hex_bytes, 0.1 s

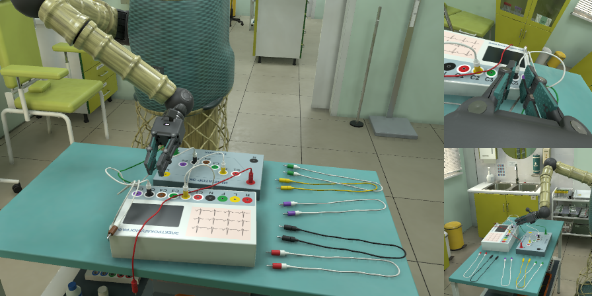R -165 534 877, -20 41 -89, -98 0 22, 19. Camera 664, 1 48 88, 100 -2 0

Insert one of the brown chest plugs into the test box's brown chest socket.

8277FC7EA81E7D37FBD3D
